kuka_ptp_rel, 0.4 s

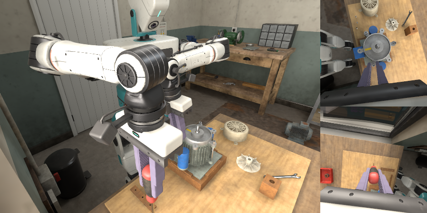R joints 118 33 -118 59 -64 92 101, 580 -302 260, 0 0 -100, -98 -17 0, 28. L joints 102 -10 -93 73 99 -99 -3, 417 -78 189, 5 20 -98, 99 8 7, 18. Torso joints 388. Base. Camera 806 -425 597, -72 49 -49, 57 82 -2

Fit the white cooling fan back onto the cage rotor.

R: PTP_REL {A1 -0.08, A2 -0.17, A3 0.01, A4 -0.25, A5 0.02, A6 0.05, A7 -0.08}
R: GRIP(0.3)
L: PTP_REL {A1 5.08, A2 1.58, A3 2.52, A4 -1.85, A5 4.15, A6 -3.00, A7 5.24}
L: GRIP(40.1)
